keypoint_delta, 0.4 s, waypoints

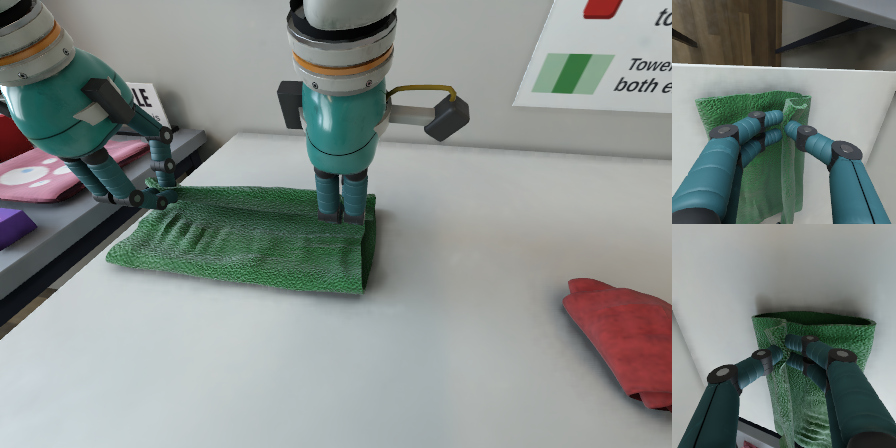R 14 170 244, 6 93 36, -15 36 -92, 0, tips 0 -9 143, 12 7 145, -12 9 145. L -207 172 273, 5 93 36, 17 -36 92, 1, tips 0 9 142, 12 -9 145, -12 -9 145. Base. Head 0 40. Camera 1048, 0 64 77, 100 0 0

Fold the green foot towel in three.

R497520484503496508503497509t500517491i500487494m500485493 L496519483501498505503496513t500484491i500514494m500515493 B500500500
